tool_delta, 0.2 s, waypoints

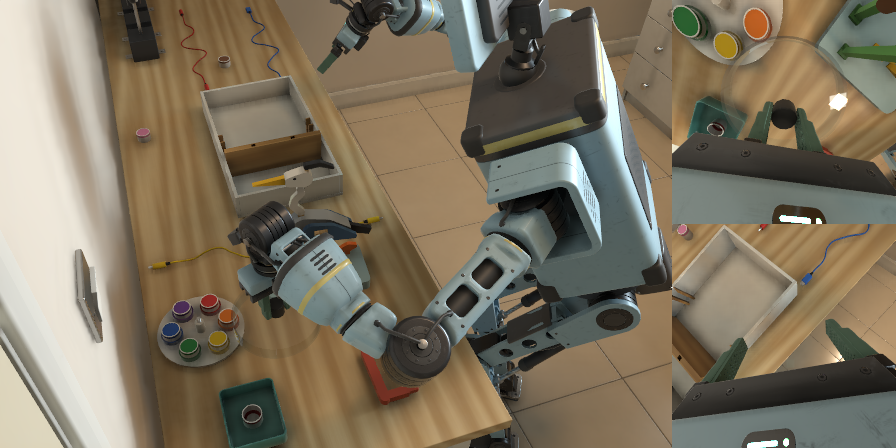R -19 907 1552, -55 82 19, 31 0 95, 110. L -115 971 767, 0 100 1, 81 -1 59, 31. Base. Camera 1079, 0 70 71, 100 0 0

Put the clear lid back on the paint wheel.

R500500500 L537463496501500485469 B500500500
